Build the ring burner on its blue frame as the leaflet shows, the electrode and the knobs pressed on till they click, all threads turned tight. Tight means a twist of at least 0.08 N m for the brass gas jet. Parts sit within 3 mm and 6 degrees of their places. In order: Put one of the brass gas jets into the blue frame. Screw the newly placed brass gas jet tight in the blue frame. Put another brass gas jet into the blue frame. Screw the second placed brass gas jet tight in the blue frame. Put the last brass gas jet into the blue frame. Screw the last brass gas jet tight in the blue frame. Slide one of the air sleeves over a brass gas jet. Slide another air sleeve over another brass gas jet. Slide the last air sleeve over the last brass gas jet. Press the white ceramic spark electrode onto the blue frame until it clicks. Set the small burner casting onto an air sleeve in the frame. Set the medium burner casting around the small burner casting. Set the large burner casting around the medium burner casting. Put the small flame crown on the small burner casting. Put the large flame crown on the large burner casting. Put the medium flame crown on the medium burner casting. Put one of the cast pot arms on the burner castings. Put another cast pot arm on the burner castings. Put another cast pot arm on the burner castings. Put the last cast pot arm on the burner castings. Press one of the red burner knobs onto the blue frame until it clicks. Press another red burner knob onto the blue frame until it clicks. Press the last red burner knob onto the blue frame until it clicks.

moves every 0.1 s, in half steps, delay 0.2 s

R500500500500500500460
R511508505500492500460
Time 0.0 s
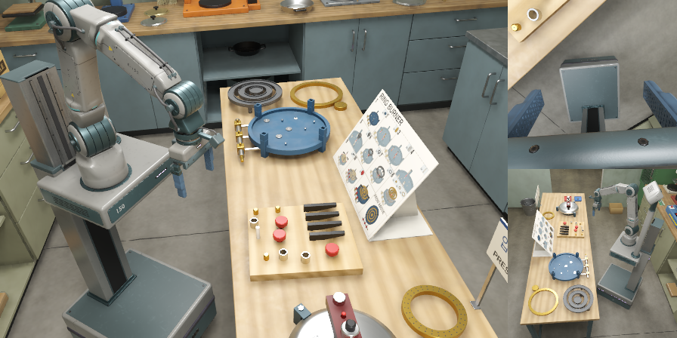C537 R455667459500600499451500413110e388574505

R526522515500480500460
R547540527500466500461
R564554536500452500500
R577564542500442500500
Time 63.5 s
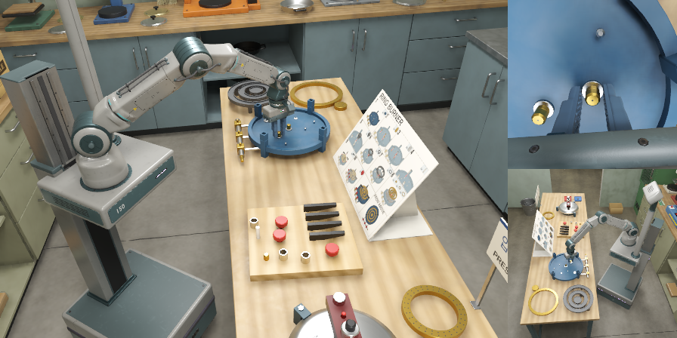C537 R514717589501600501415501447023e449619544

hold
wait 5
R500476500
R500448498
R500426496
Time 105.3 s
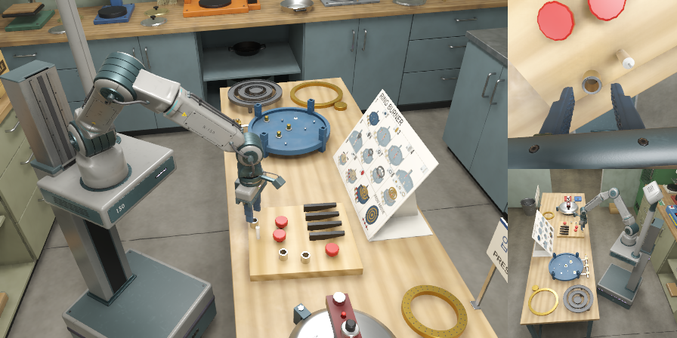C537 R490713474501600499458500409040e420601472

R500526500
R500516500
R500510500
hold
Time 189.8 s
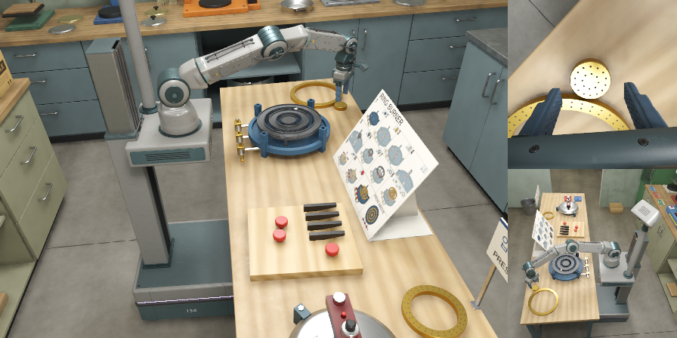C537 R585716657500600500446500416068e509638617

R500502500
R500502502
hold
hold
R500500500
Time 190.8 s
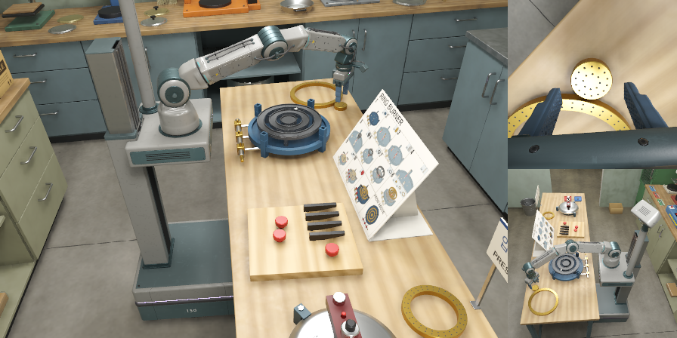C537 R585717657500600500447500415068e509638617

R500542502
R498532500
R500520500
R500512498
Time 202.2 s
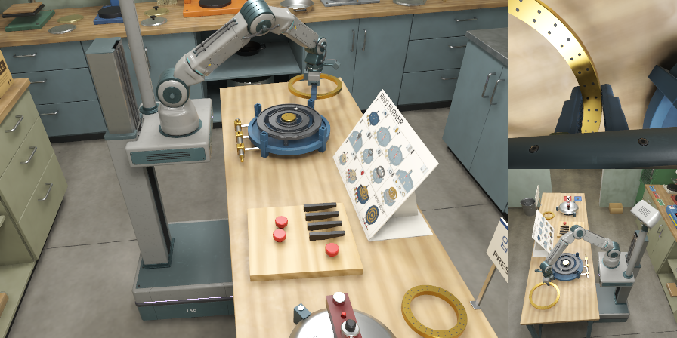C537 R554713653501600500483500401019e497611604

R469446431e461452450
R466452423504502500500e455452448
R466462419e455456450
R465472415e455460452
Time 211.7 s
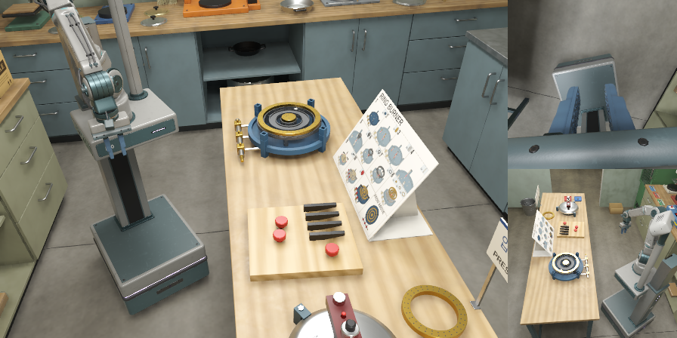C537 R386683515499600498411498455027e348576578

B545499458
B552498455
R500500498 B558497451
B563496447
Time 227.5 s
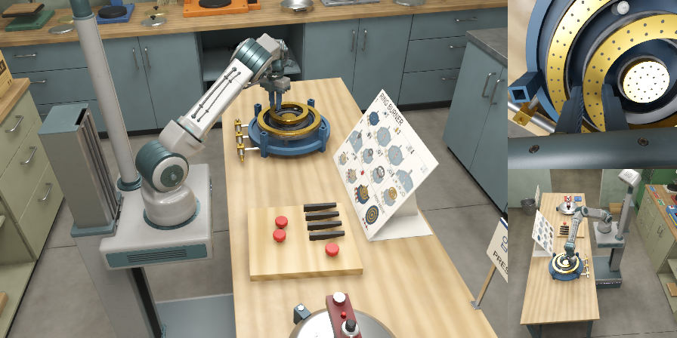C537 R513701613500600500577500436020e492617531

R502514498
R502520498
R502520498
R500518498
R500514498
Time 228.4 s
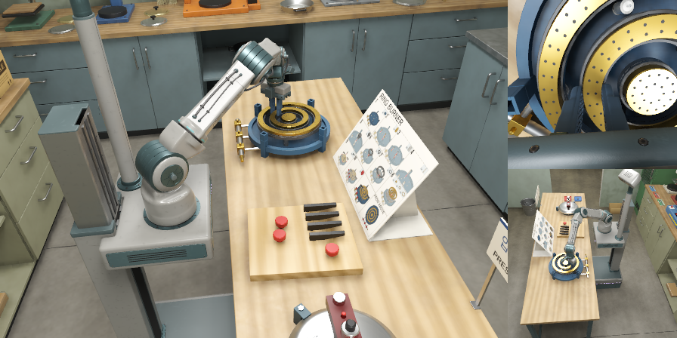C537 R513707613501600500577499436020e493620532

R500500500500500500513
hold
hold
hold
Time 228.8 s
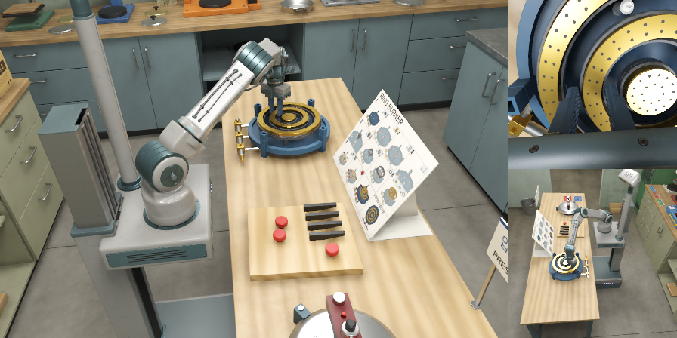C537 R513707613500600500577500436033e493620532

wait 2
R502472498
R502444496
R504426481500504500500
R510430459500508500500
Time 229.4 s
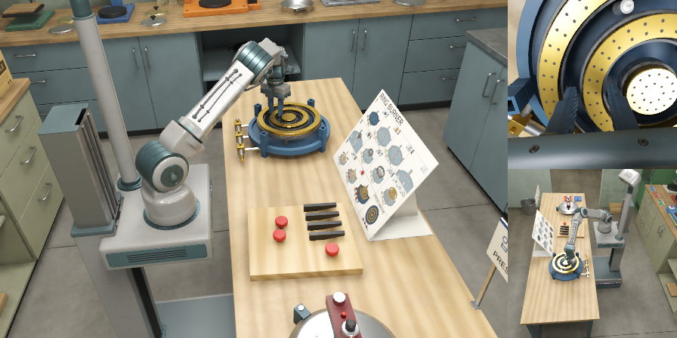C537 R513706613501600500577500436033e493619531

R522450423500514500500e505444431
R529472391500520500500e509440411
R535486370500522500500
R536488364500524502500
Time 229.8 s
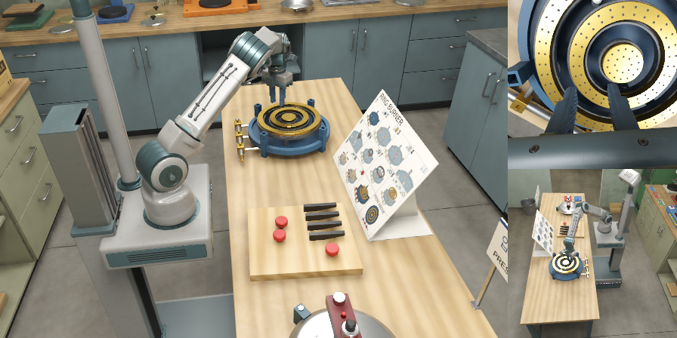C537 R514693607501600500574499433033e492609523

R536488364498524502500
R538490361498524500500
R536490362498524500500e475456412
R536490362500524500500e473462414
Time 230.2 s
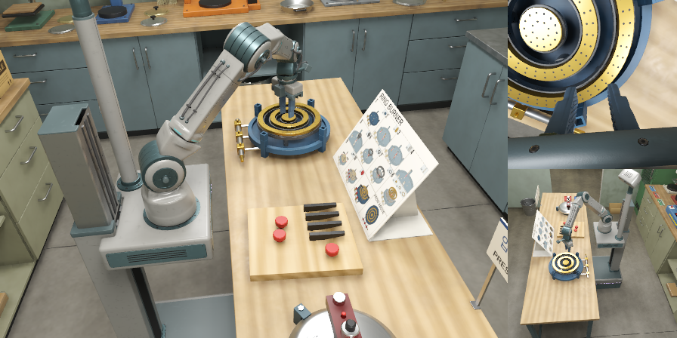C537 R522689576500600500561500420033e491596502

R538490363500524500500e470466423
R538490363498524500500
R536490364498524500500
R536490362500524500500
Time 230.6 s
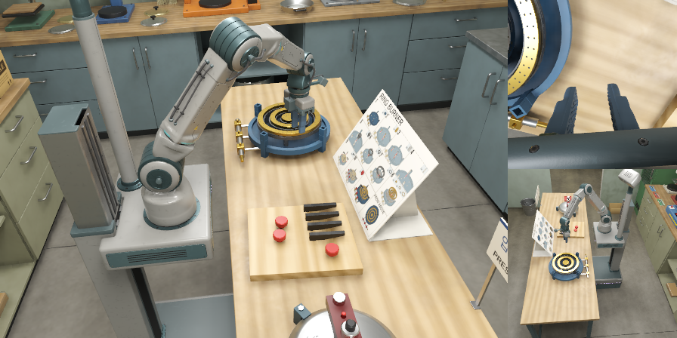C537 R530687547501600500546500411033e484587484

R538490361500524500500
R538490361500524500500
R537490368498524500500e481494452
R534490376498522500500
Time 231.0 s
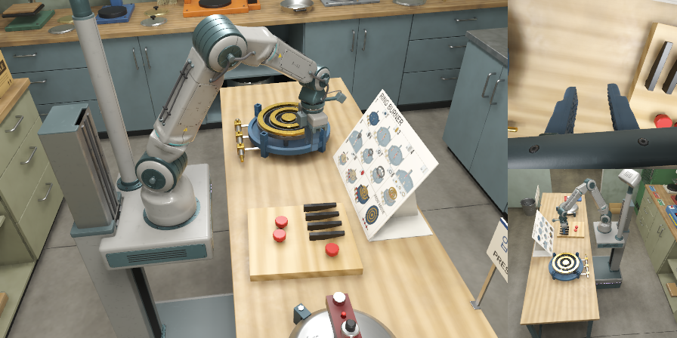C537 R537685518501600500530500404033e477582472

R526492399500518500500
R521494426500514500500
R512496461
R505500485
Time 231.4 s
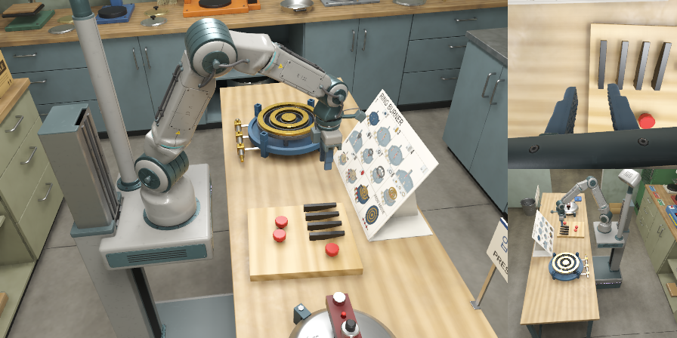C537 R544684492501600500514500401033e473581463

hold
hold
hold
hold
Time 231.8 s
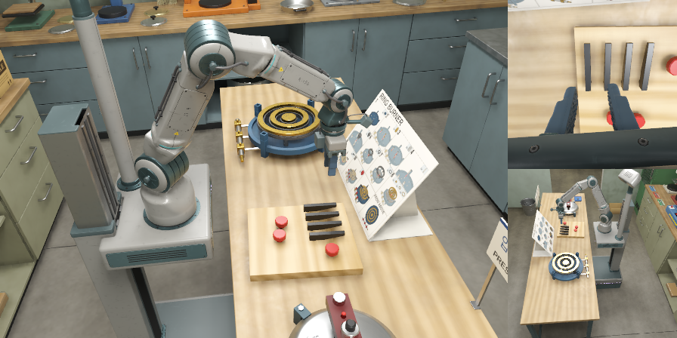C537 R545683487501600500511499401033e473582462

B497500501
B490500505
B478500511
B466499518
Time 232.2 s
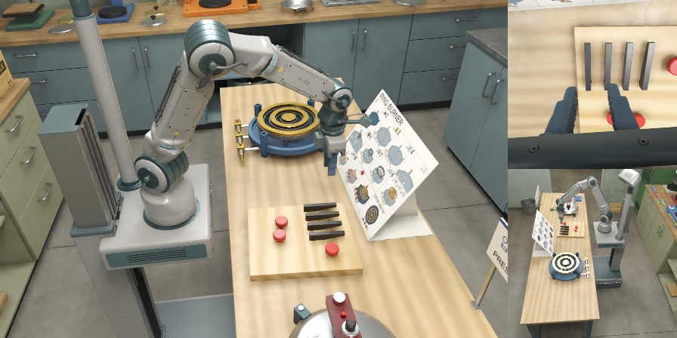C537 R545683487501600499511499401033e473582462

B455499523
B446499526
R498498500 B439499528
R498498500 B435498531
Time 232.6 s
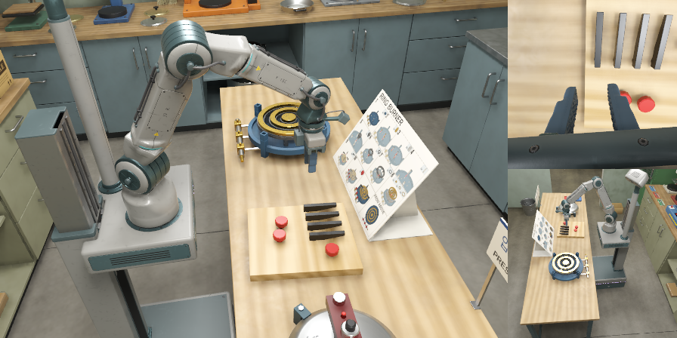C537 R532683492501600499516499401033e461582463

B432498533
B432498533
B433498531
B437498530
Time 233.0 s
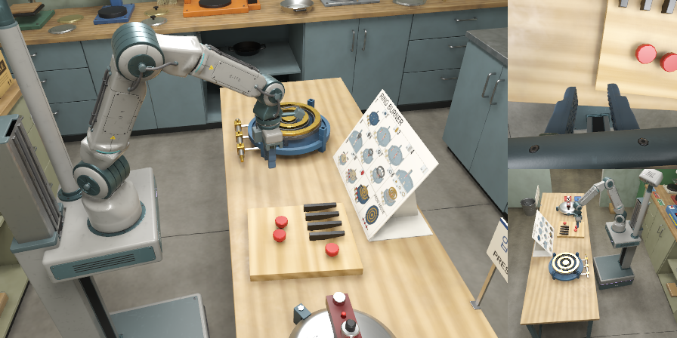C537 R500683499501600499525499403033e435582463

B443498526
B452499522
B461499517
B472499512
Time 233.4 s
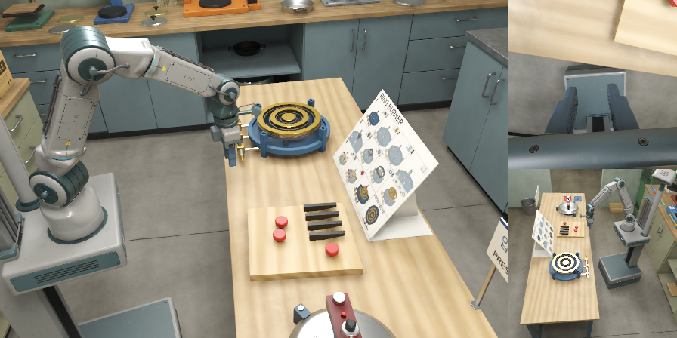C537 R475683502501600499533499406033e410582461

B484499508
R502502500 B496500504
B508500510
B521500525
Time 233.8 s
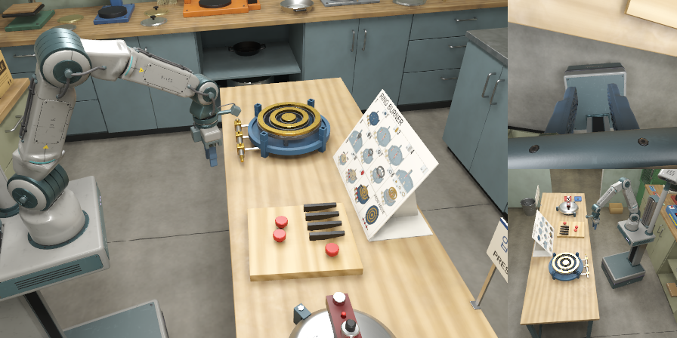C537 R460683503501600500537499407033e398581460

B533501543
R503502506 B544502558
B552503568
B557504573
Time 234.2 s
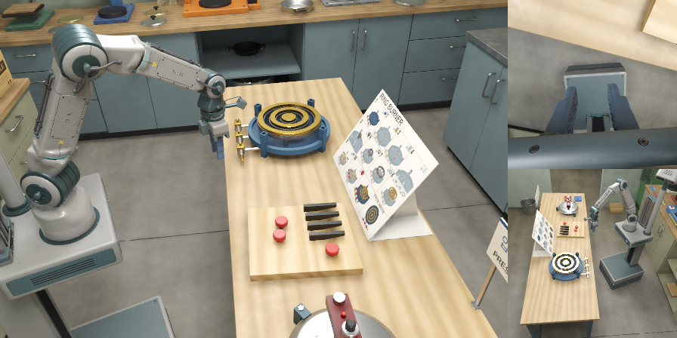C537 R466683516501600500544499410033e404581466

R500500502 B560504577
B561504577
B559504574
B554504569
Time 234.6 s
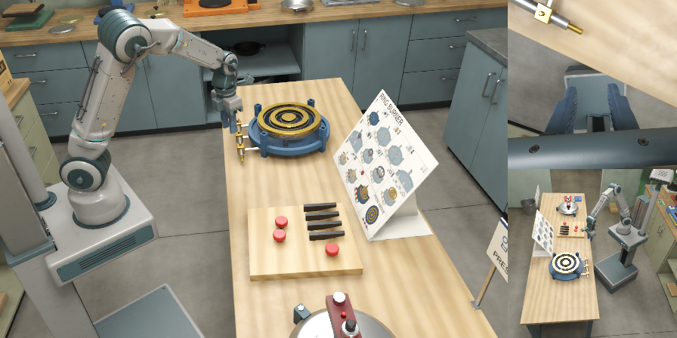C537 R472683552501600500562499421033e422582489

B546503559
B537502545
R500498496 B525502530
R502498496 B513501516
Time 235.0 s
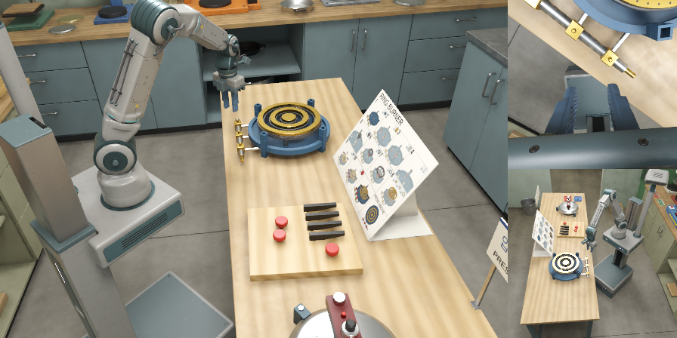C537 R471683586501600500576499434033e435582515

R501498494 B504501501
B503501487
B506501474
B510501463
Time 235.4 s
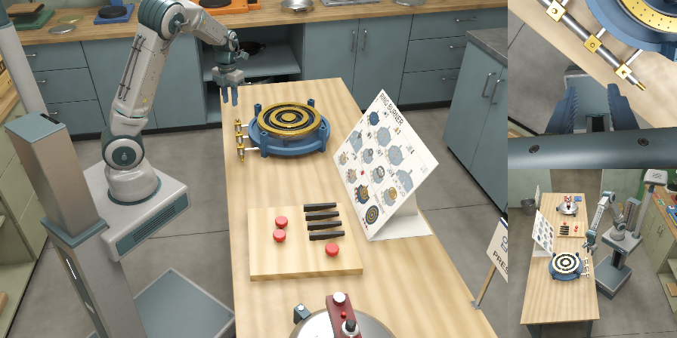C537 R471683592501600500578499437033e438582523

B512500452
R502500498 B515500442
B517500433
R502500500500502500500 B519500426
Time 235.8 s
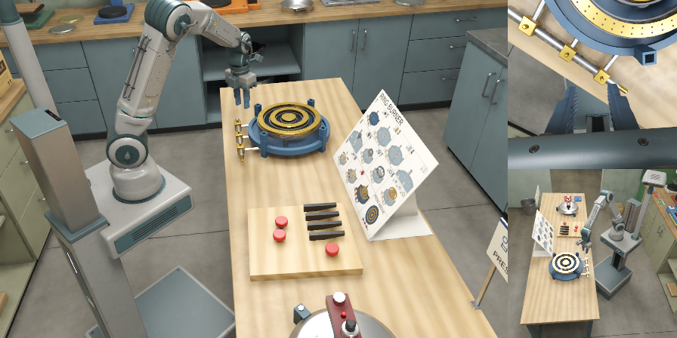C537 R484683585501600500571499429033e442581521

R502500500 B520499419
B521499414
B522499412
B522499413
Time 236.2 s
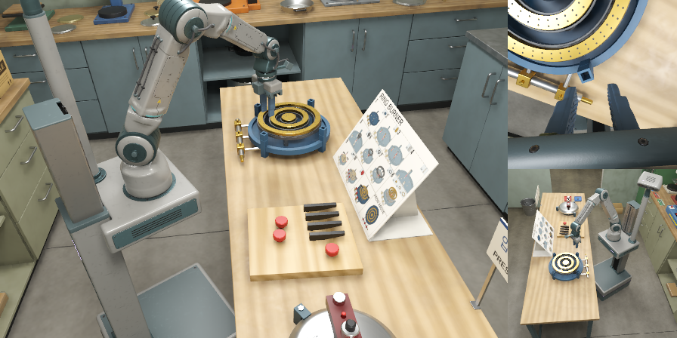C537 R507683569501600500554499416033e452581515

B521499414
B520499417
B519499423
B518499431
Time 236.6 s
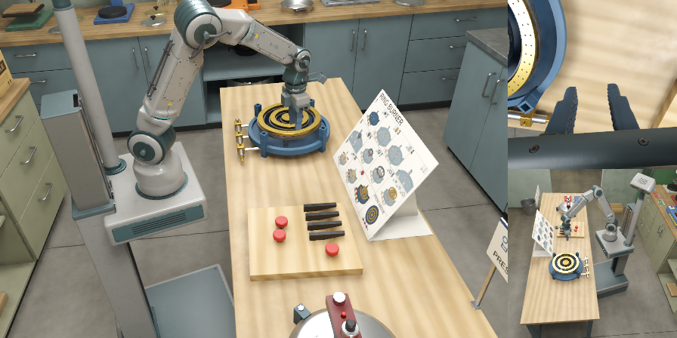C537 R528683545501600499533499406033e462581505

B515499441
B512499452
R498500502 B509500463
B507500476
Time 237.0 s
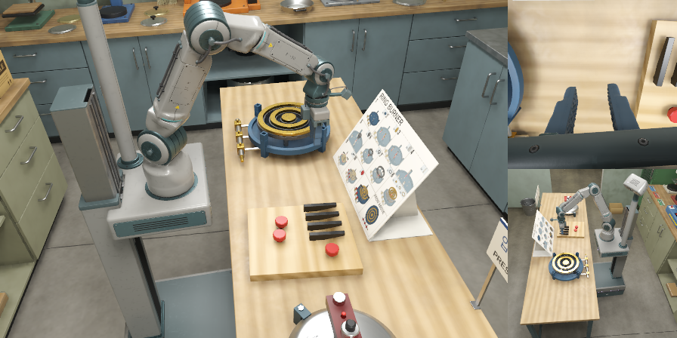C537 R540683525501600499517499401033e469581496

B503500489
R498500502500498500500
hold
hold
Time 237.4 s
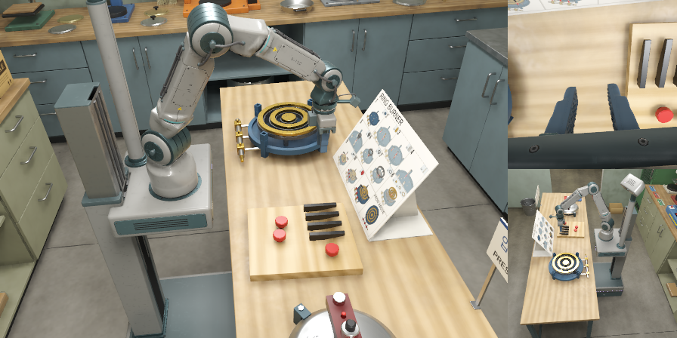C537 R544683516501600499509499400033e470582492

R502500500
hold
hold
hold
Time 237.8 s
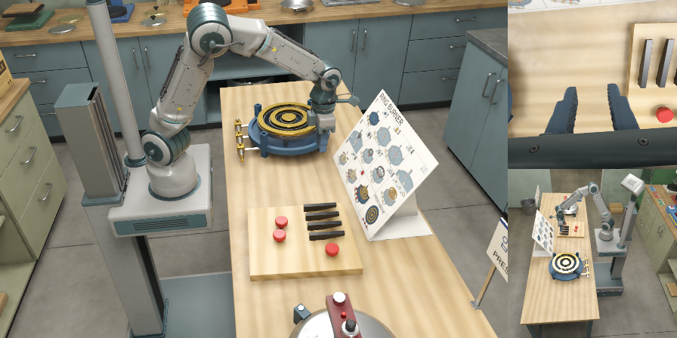C537 R543683516501600499510499401033e470582492

hold
R494518482500502500495
R490540463
R484562439500504500500
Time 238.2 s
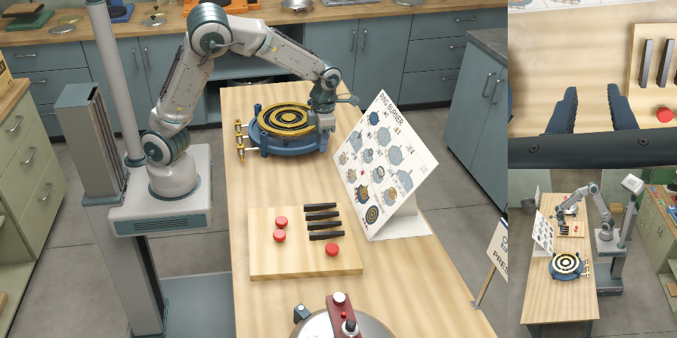C537 R543683516501600499510499401032e470582492

R480576424500506500500
R477584416500506500500
R480584418500506500500
R481570434
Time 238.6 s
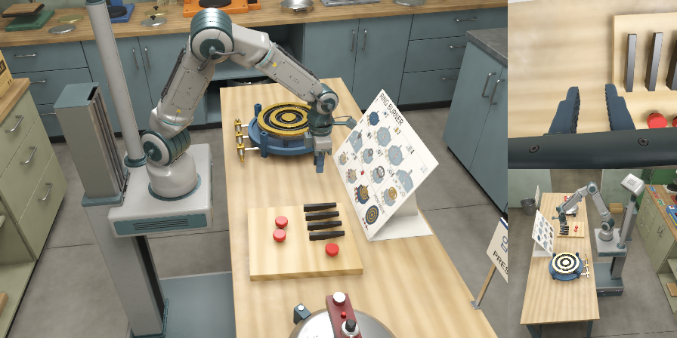C537 R540697503501600499507499400028e472583487

R487550451500504500500
R491526475
R497510490
hold
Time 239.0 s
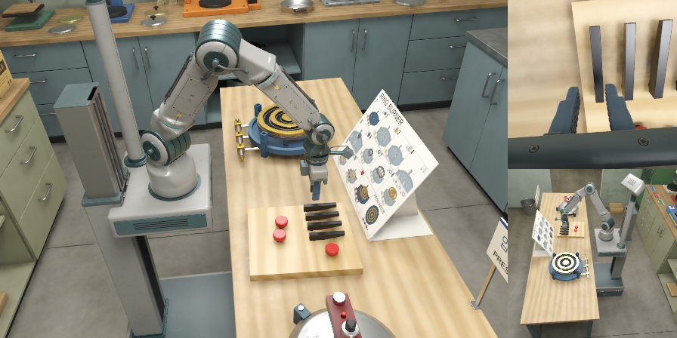C537 R536710491500600500504500400028e476588481

hold
R500510498
R500524496
R498536496
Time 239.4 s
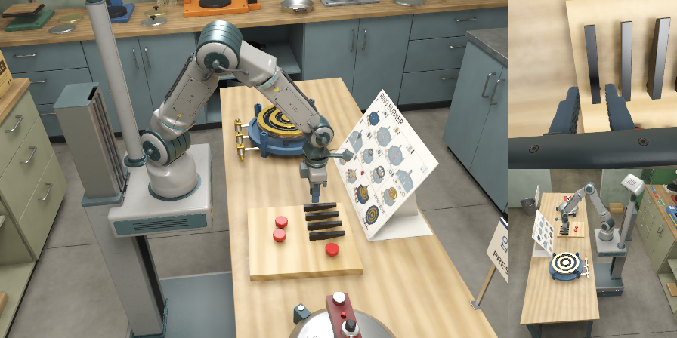C537 R536711490500600499503499400028e477588480

R498542496
R498536498500500498500
R500526500e515514490
R500514500e509510491
